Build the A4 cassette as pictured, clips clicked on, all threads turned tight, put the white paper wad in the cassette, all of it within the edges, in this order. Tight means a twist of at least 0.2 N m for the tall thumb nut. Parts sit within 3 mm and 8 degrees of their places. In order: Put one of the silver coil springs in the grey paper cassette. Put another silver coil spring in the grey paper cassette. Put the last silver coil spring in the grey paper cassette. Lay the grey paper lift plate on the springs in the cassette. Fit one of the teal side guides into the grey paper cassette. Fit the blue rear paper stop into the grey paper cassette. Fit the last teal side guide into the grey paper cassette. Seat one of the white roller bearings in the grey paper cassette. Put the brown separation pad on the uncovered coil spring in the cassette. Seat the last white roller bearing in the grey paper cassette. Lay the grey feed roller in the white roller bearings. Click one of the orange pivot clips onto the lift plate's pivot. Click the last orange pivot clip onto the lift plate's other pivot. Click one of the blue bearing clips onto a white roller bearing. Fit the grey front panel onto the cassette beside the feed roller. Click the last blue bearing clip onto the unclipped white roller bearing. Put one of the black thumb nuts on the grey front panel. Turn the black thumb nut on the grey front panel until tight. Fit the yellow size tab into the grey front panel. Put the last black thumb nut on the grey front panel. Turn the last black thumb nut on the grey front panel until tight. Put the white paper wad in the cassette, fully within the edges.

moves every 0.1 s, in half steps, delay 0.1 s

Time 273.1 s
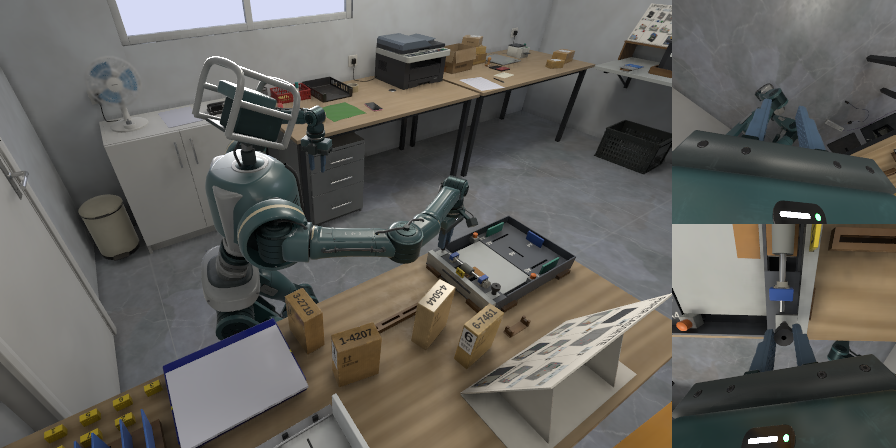C538 R583703484500600500430500429025e537649424 L475681571500600500592500461035e412642609

R500510500
R500510500
R500510500
R500512500
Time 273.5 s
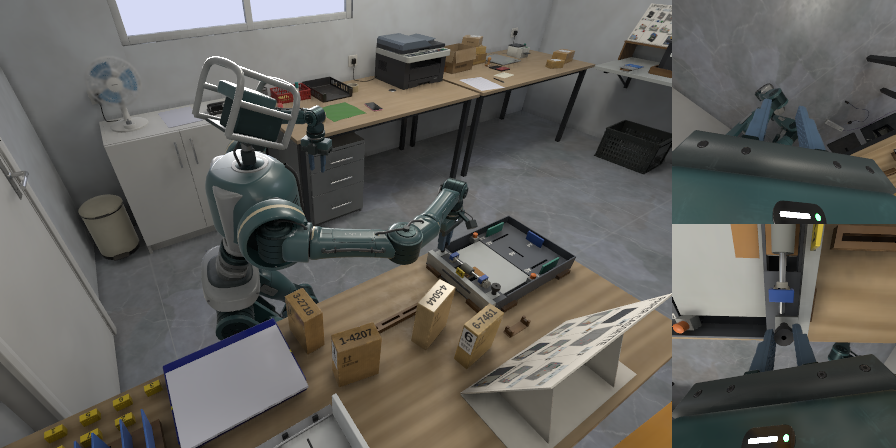C538 R583704484501600500430500429025e537650424 L475681571500600500592500461035e412642609

R500500500
hold
hold
hold
hold
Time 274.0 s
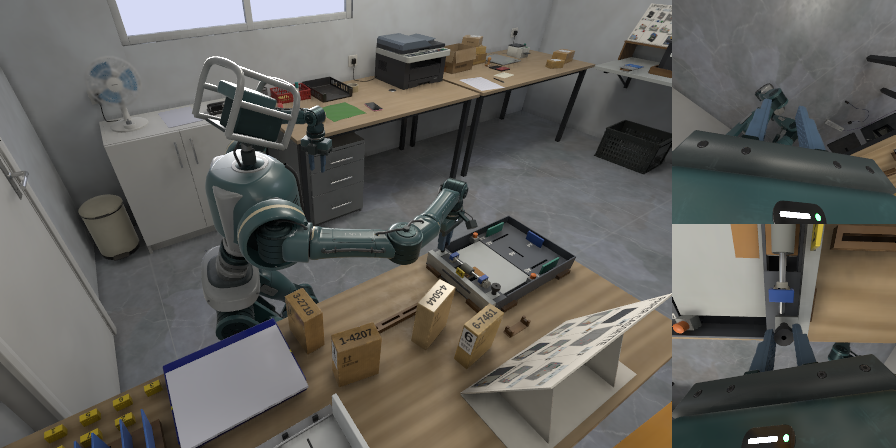C538 R583704484501600500430500429025e537650424 L475681571500600500592500461035e412642609

hold
R500500500500546500500
R500500500500592500500
R500500500500614500500
R500500500500614500500
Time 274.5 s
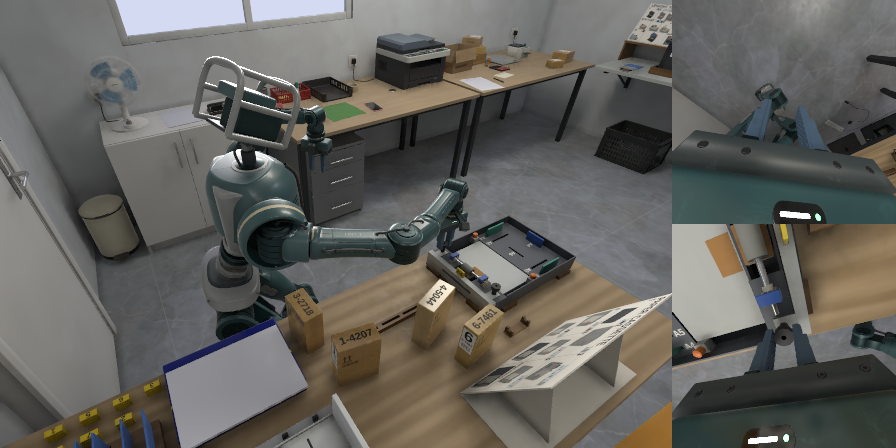C538 R583704484500600500407500463025e537650425 L475681571500600500592500461035e412642609

R500500500500614500500
R498500501500616500500
R498500501499616498500
R498500501499614498500
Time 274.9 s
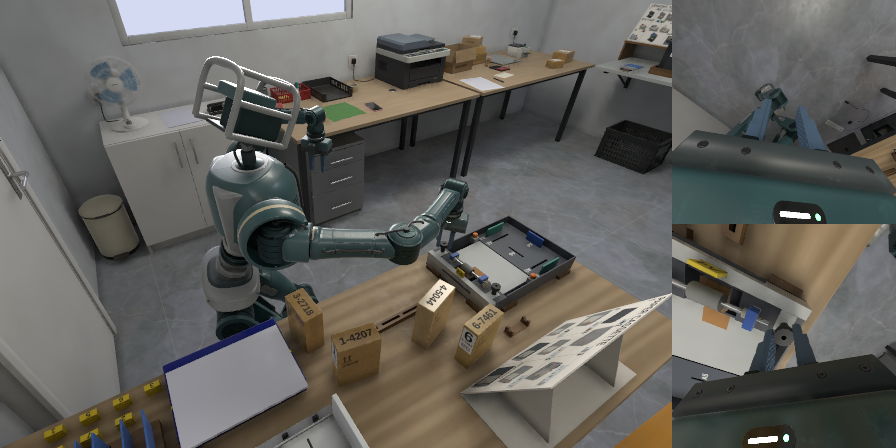C538 R583704484500600500410500544025e537651425 L475681571500600500592500461035e412642609

R498500501499614498500
R498500501499616498500
R498500501499616498500
R498500501499614498500
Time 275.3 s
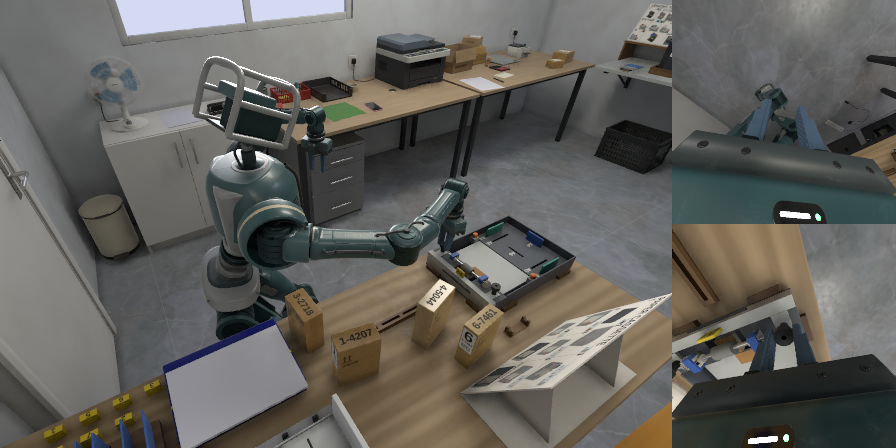C538 R583704484500600500472500596025e537652425 L475681571500600500592500461035e412642609

R498500501500614500500
R499500503500614500500
R499500503500614500500
R499500503500616500500
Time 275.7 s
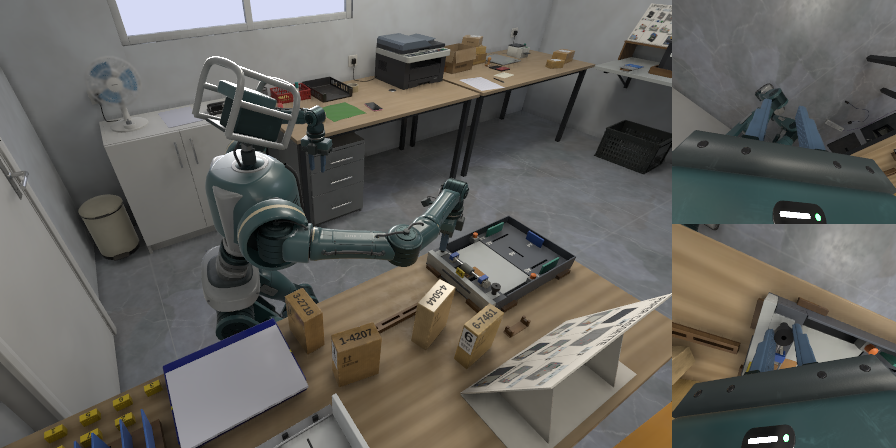C538 R583704484500600500551500586025e537652425 L475681571500600500592500461035e412642609

R499500503500616500500
R499500503500616500500
R499500503500614500500
R499500503500608500500
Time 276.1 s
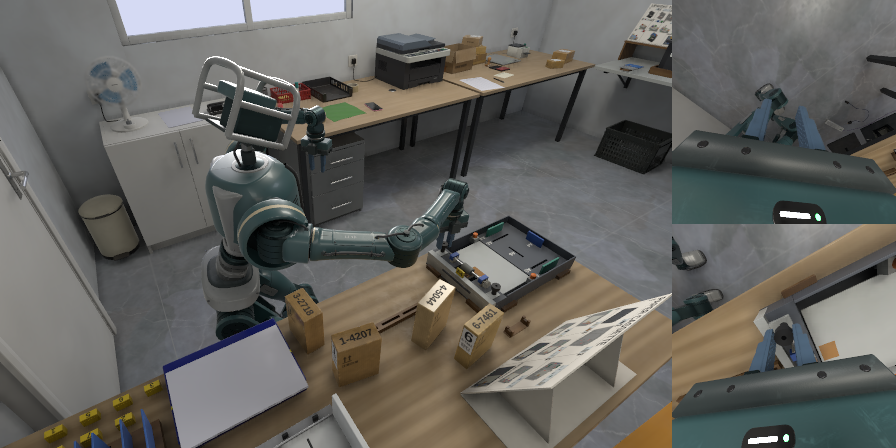C538 R583704484500600500598500521025e536653425 L475681571500600500592500461035e412642609

R499500503500570500500
hold
R499500503500504500500
hold
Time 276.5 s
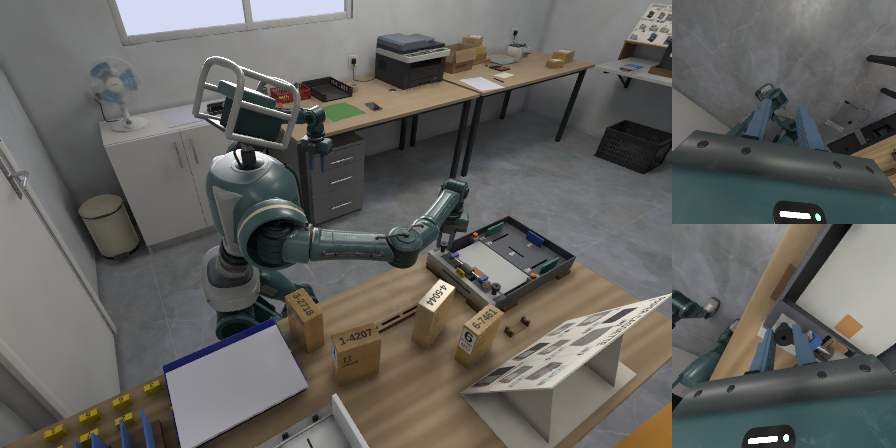C538 R583704484500600500598500479025e536654425 L475681571500600500592500461035e412642609

hold
R499500503500500500510
R499500503500500500508
hold
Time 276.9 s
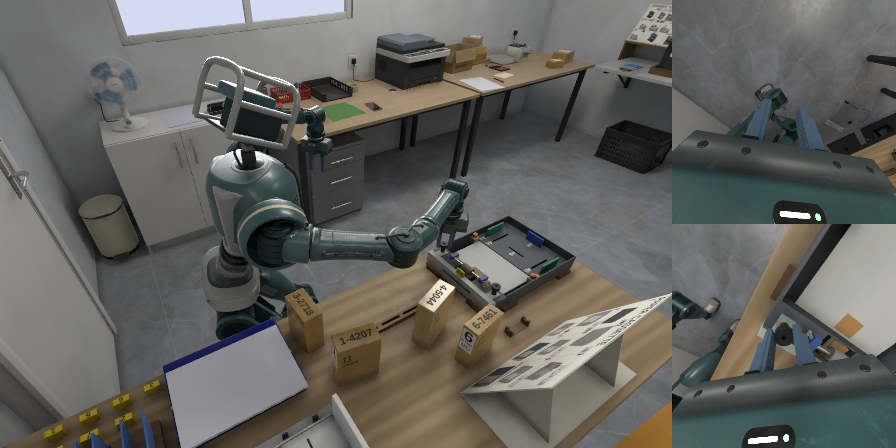C538 R583704484500600501598500479029e536654425 L475681571500600500592500461035e412642609

hold
R502500499500490500500
R502500499500452500500
R501500497500410500500
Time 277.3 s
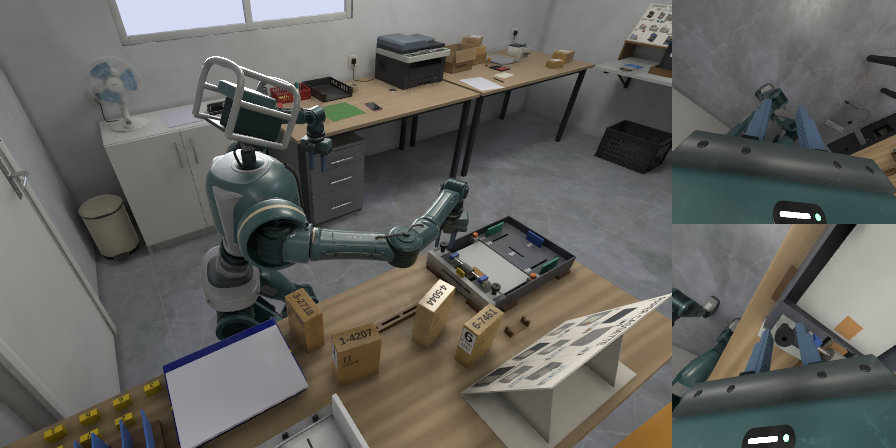C538 R583704485500600500599500485033e536654425 L475681571500600500592500461035e412642609

R499500498500388500500
R500500500500384500500
R500500500500382500500
R500500500500382500500
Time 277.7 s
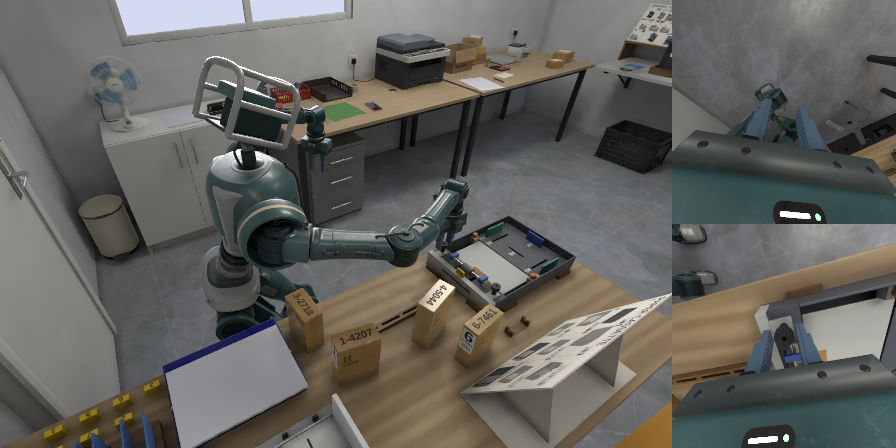C538 R583705484500600500574500568033e537653425 L475681571500600500592500461035e412642609

R500500500500382500500
R500500500500382500500
R500500500500382500500
R500500500500382500500
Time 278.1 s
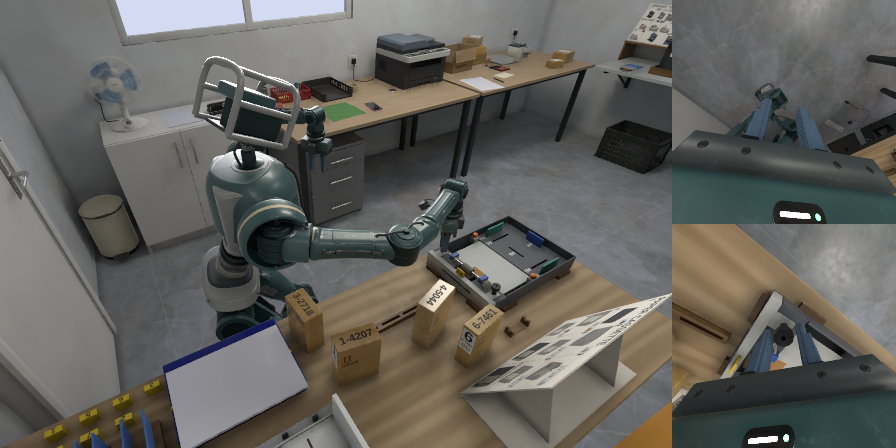C538 R583704484500600500508500600033e537652425 L475681571500600500592500461035e412642609

R500500500500382500500
R500500500501382502500
R500500500501382502500
R500500500500382500500
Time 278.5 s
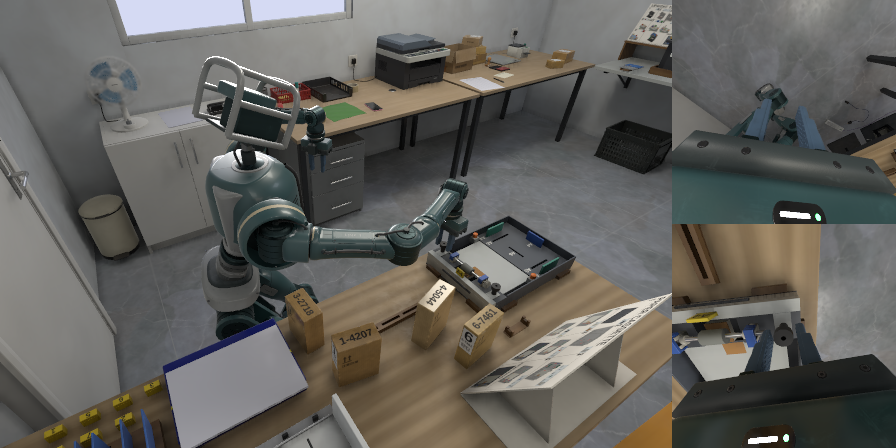C538 R583705484500600500431500572033e537652425 L475681571500600500592500461035e412642609

R500500500500382500500
R500500500500382500500
R500500500501382502500
R500500500501382502500
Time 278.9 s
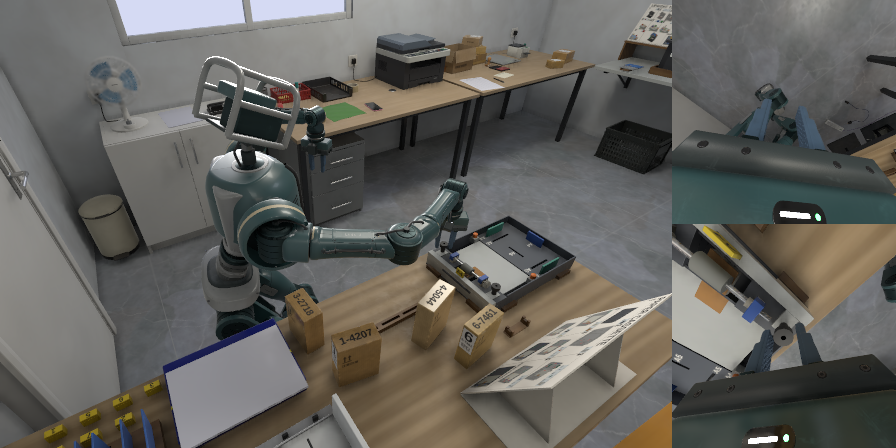C538 R583705484500600500401500486033e537651425 L475681571500600500592500461035e412642609

R500500500500382500500
R500500500500382500500
R502500499500382500500
R500500500500382500500
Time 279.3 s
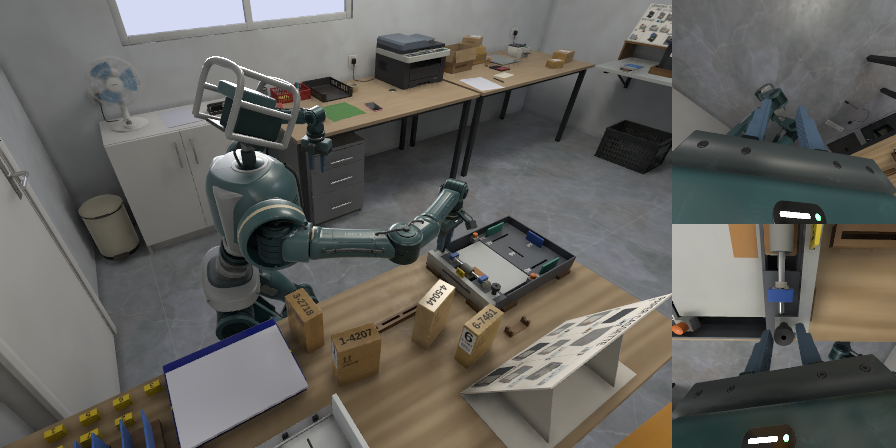C538 R583705484500600500446500416033e537650425 L475681571500600500592500461035e412642609

R500500500500384500500
R500500500500382500500
R500500500498382501500
R500500500498390501467
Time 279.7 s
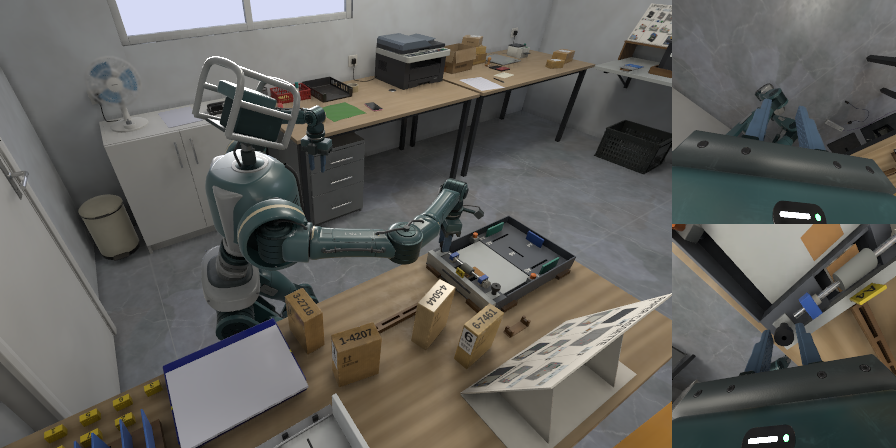C538 R583705484500600500516500401033e537650424 L475681571500600500592500461035e412642609

R500500500500430500500
R500500500500472500500
hold
R501500502500508500500
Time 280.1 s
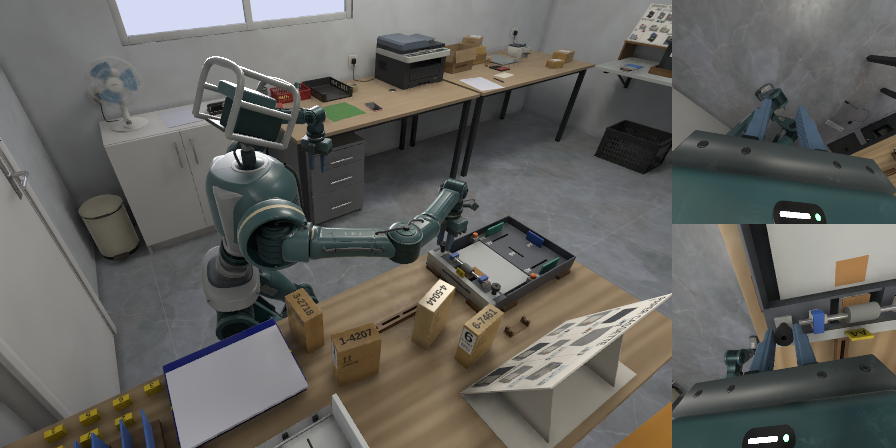C538 R583704484500600499556499417025e537650425 L475681571500600500592500461035e412642609

R501500502500548500500
R500500500500590500500
R500500500500614500500
R500500500502618499500
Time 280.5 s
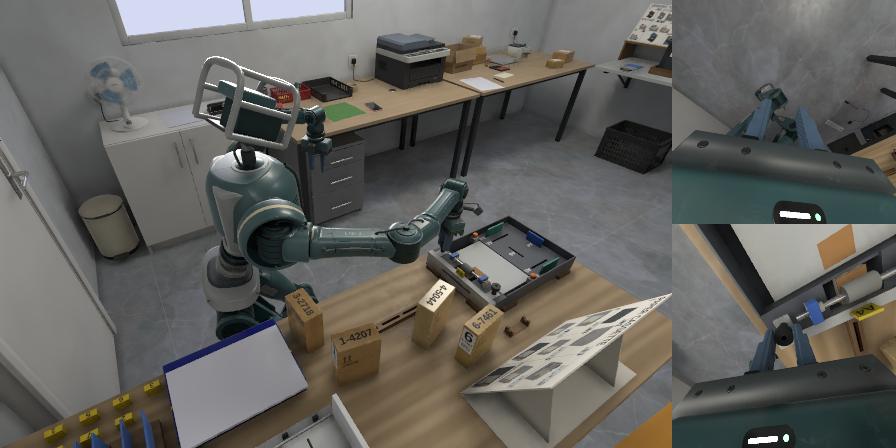C538 R583705484500600500505500400025e537650425 L475681571500600500592500461035e412642609

R501500502502618499500
R501500502500618500500
R501500502500618500500
R500500500499618498500
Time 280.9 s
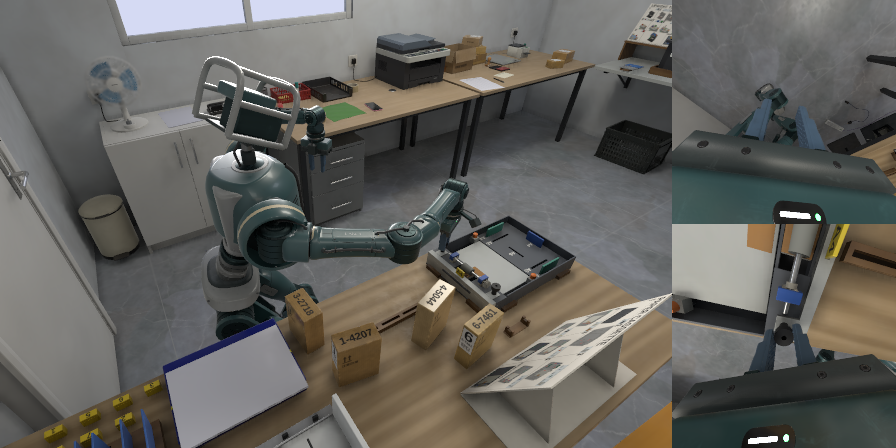C538 R583705484499600500436500423025e537650425 L475681571500600500592500461035e412642609

R500500500499618498500
R500500500499618498500
R500500500499618498500
R500500500499618498500
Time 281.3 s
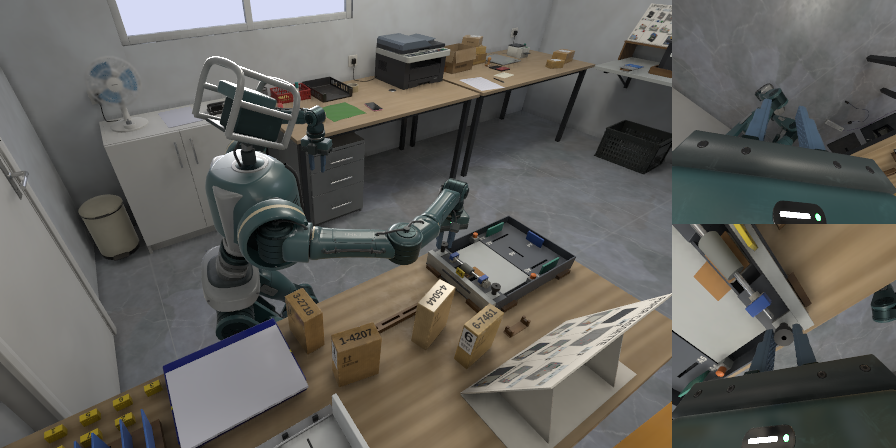C538 R583705484499600500400499497025e537651425 L475681571500600500592500461035e412642609

R500500500499618498500
R500500500499618498500
R500500500499618498500
R500500500499618498500
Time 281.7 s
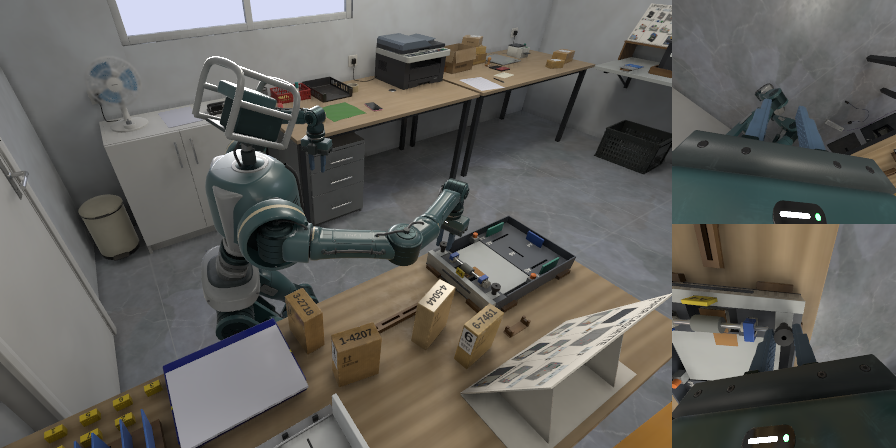C538 R583705484499600501432499573025e537652425 L475681571500600500592500461035e412642609

R500500500499618498500
R500500500497618499500
R500500500497618499500
R498500501497618499500
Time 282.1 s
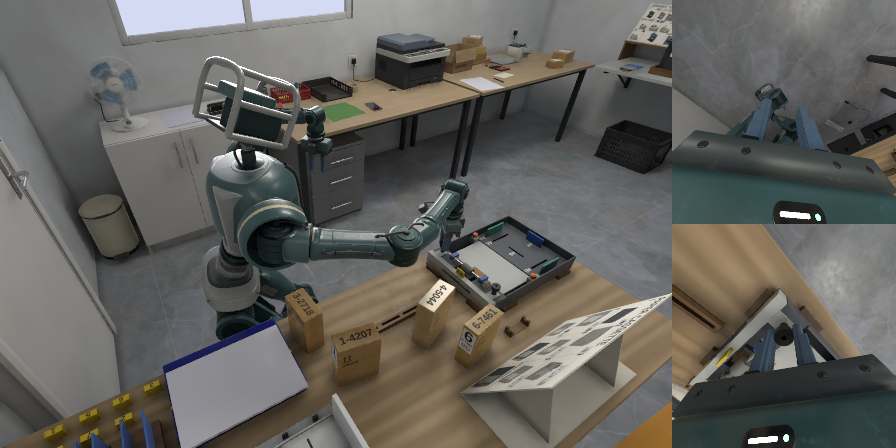C538 R583705484500600501510499600025e537652425 L475681571500600500592500461035e412642609

R498500501497618499500
R498500501499618498500
R498500501500618500500
R498500501500618500500
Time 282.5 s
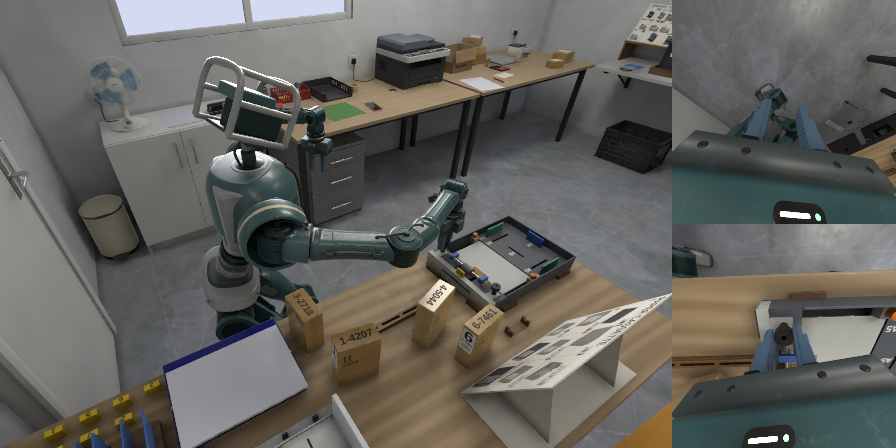C538 R583705484500600500581499559025e537653424 L475681571500600500592500461035e412642609

R499500503500618500500
R499500503500610500500
R501500502500570500500
R501500502500528500500
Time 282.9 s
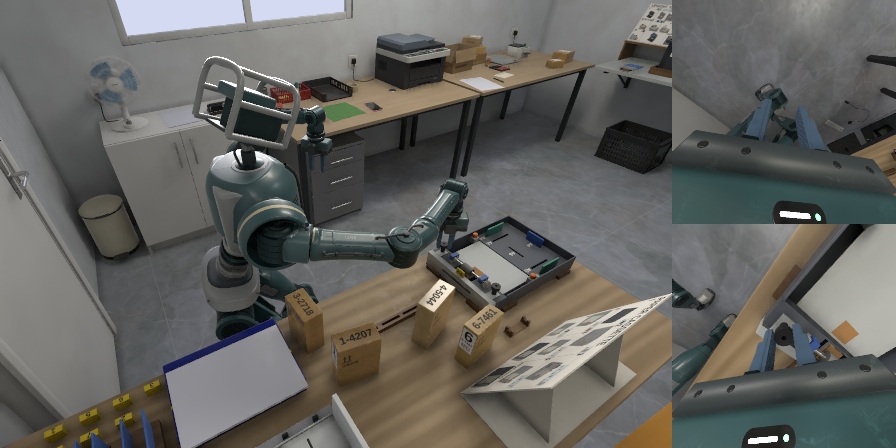C538 R583705484500600500599500483025e536654425 L475681571500600500592500461035e412642609

hold
hold
R501500502500500500510
R501500502500500500508
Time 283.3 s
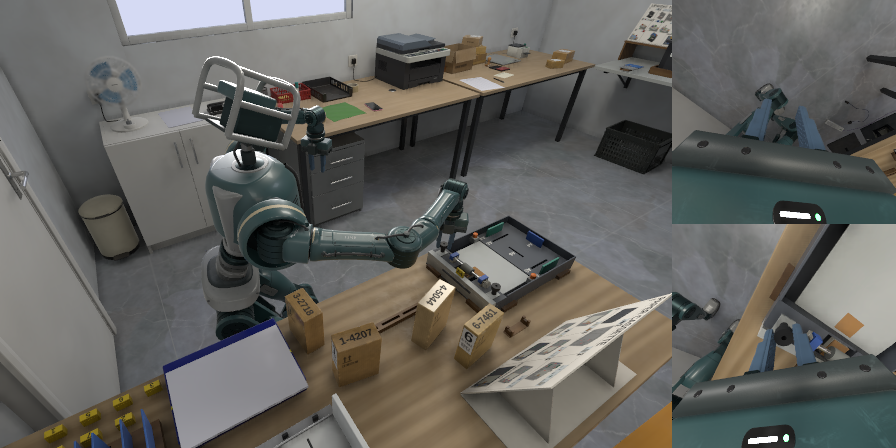C538 R583705484500600500597500478025e536654425 L475681571500600500592500461035e412642609

hold
hold
R499500498500490500500
R499500498500452500500
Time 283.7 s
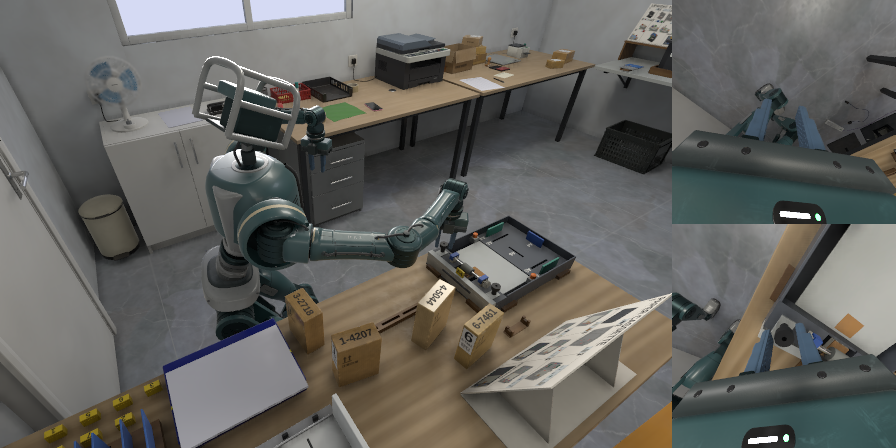C538 R583705484500600500598500478033e536654425 L475681571500600500592500461035e412642609

R499500498500410500500
R500500500500388500500
R500500500500384500500
R500500500500382500500
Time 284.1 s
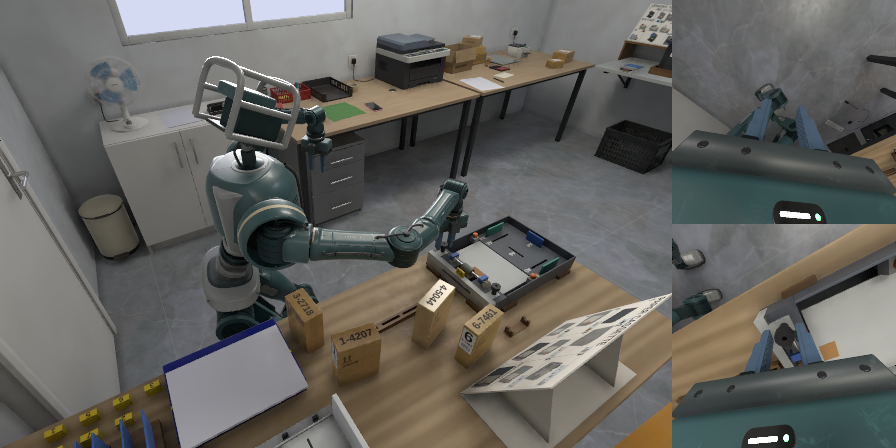C538 R583705484500600500592500540033e536653425 L475681571500600500592500461035e412642609

R500500500500382500500
R500500500500382500500
R500500500500382500500
R500500500500380500500
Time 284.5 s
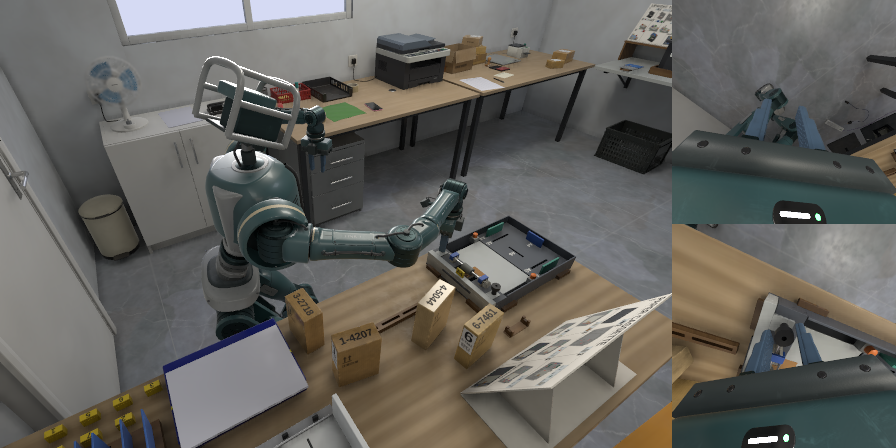C538 R583705484500600500530500595033e537653424 L475681571500600500592500461035e412642609

R500500500499382503500
R500500500498382501500
R501500502500382500500
R500500500500382500500
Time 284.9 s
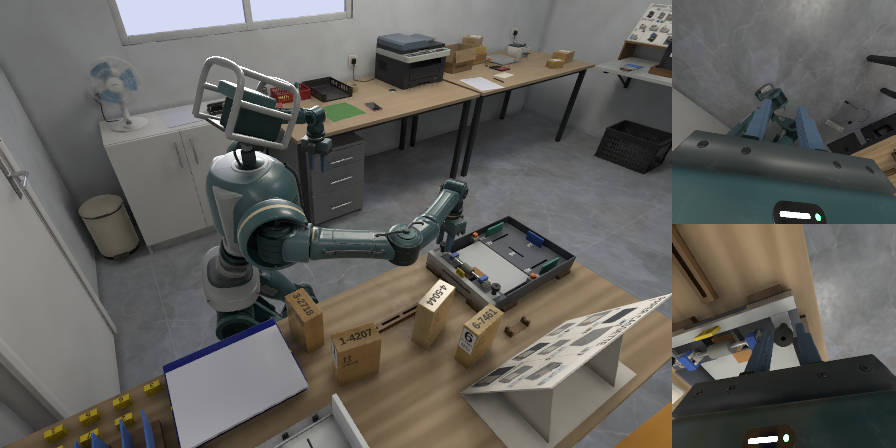C538 R583705484500600500448500585033e537652425 L475681571500600500592500461035e412642609

R500500500501382502500
R500500500501382502500
R502500499500382500500
R500500500500382500500
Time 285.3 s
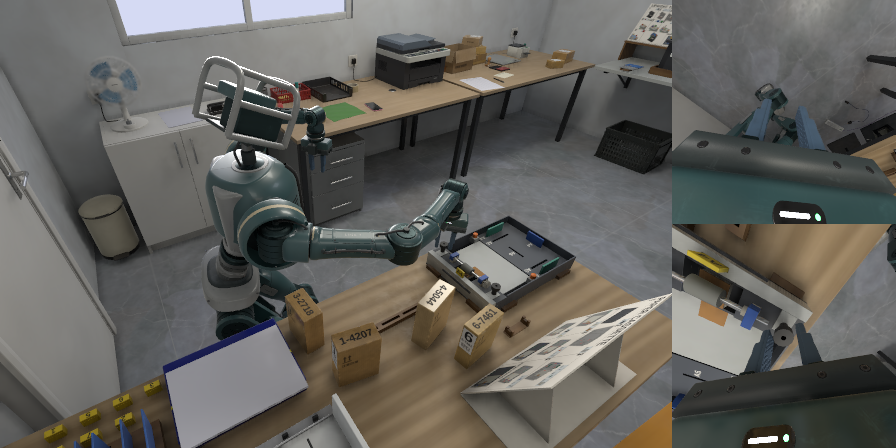C538 R583705484500600500402500517033e537651425 L475681571500600500592500461035e412642609

R500500500500382500500
R500500500500382500500
R500500500500382500500
R500500500501382502500
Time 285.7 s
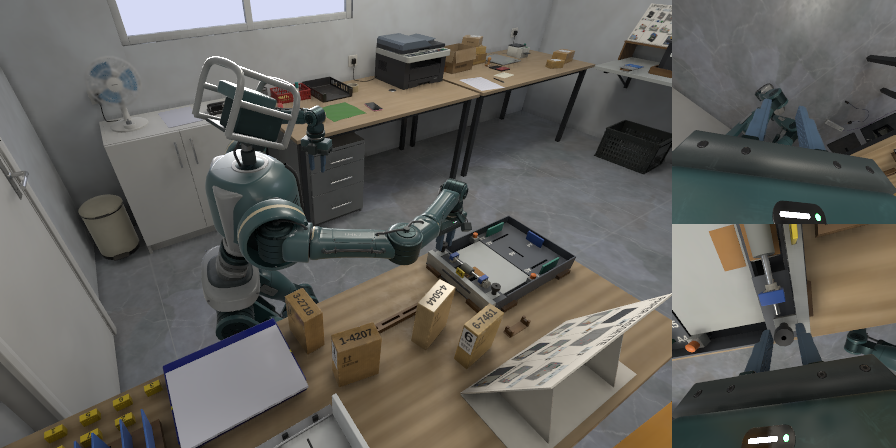C538 R583705484500600500429500430033e537651425 L475681571500600500592500461035e412642609

R500500500499382503500
R500500500498382501500
R500500500500382500500
R500500500500382500500
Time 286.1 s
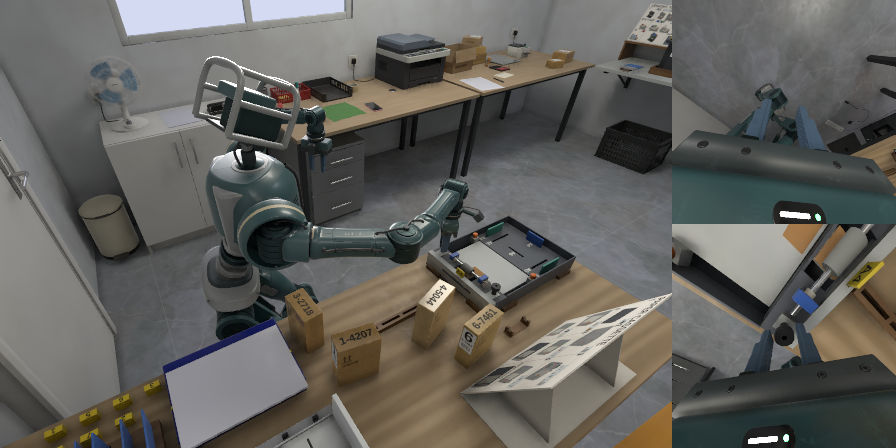C538 R583705484500600500496500400033e537650425 L475681571500600500592500461035e412642609

R500500500500390500467
R500500500500428500500
hold
hold
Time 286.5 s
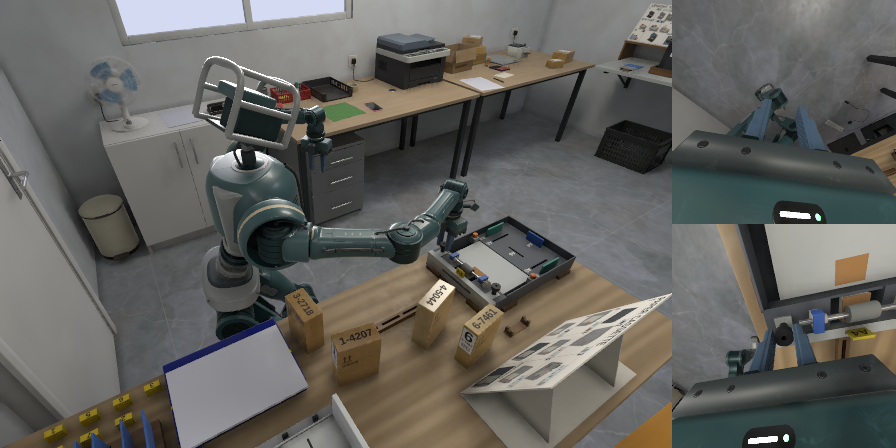C538 R583705484500600500556500417025e537650425 L475681571500600500592500461035e412642609

R500500500500508500500
R500500500500548500500
R500500500500590500500
R500500500500612500500
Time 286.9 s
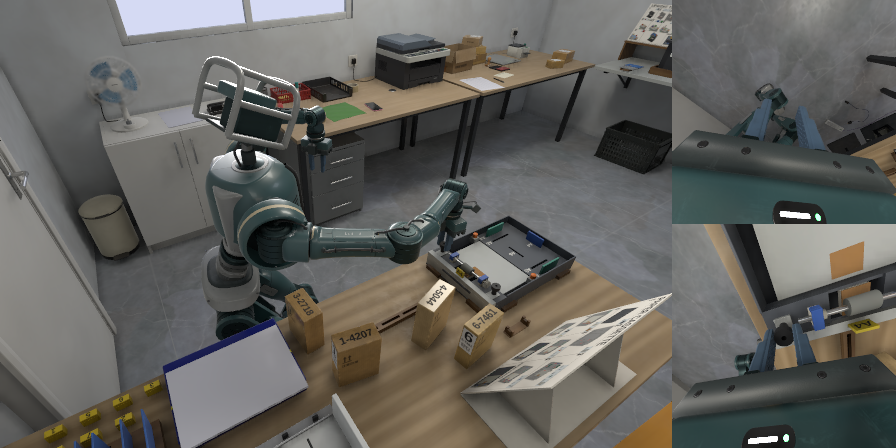C538 R583705484500600500536500407025e537650425 L475681571500600500592500461035e412642609

R500500500500618500500
R500500500500618500500
R500500500500618500500
R500500500499618498500
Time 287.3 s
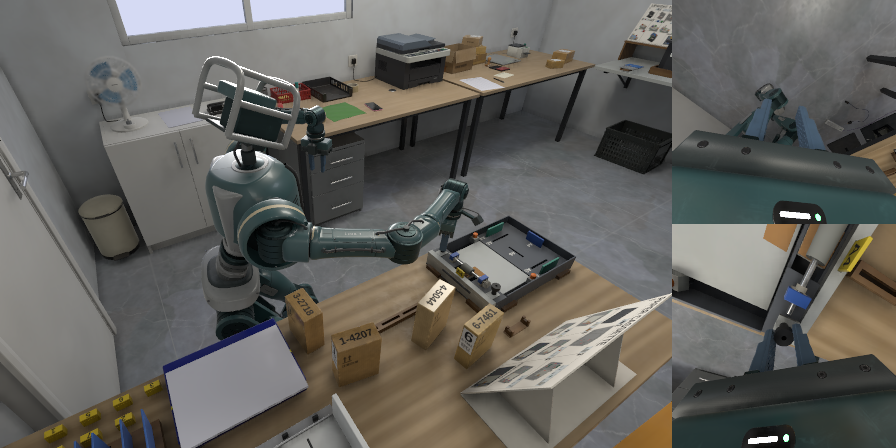C538 R583705484499600500455500411025e537650425 L475681571500600500592500461035e412642609

R500500500499620498500
R500500500499618498500
R500500500499618498500
R500500500499618498500
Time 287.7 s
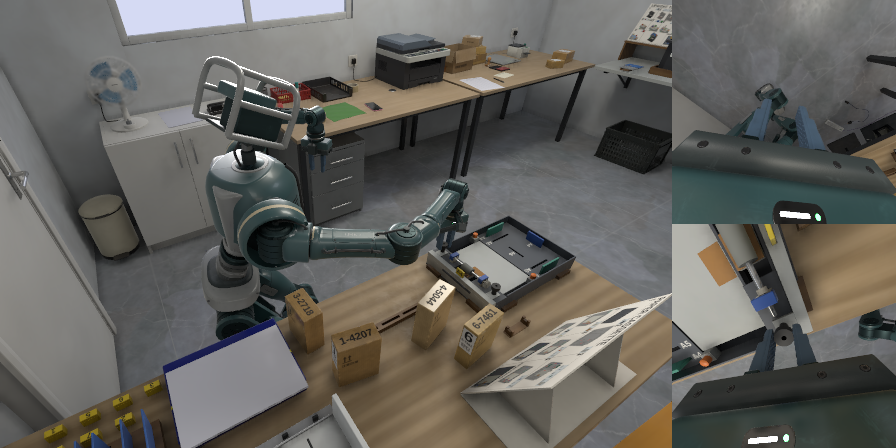C538 R583705484499600500403499475025e537651425 L475681571500600500592500461035e412642609

R500500500499618498500
R500500500499618498500
R500500500499618498500
R500500500499618498500
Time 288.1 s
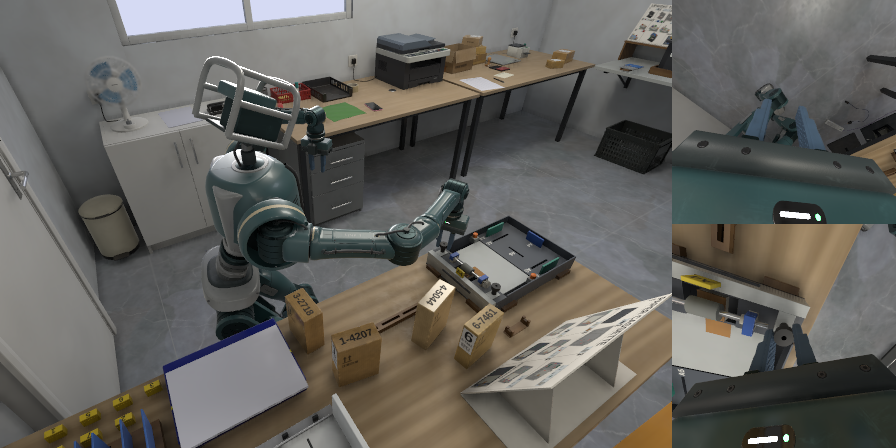C538 R583705484499600500417499556025e537652425 L475681571500600500592500461035e412642609

R500500500499618498500
R500500500499620498500
R500500500499618498500
R500500500497618499500
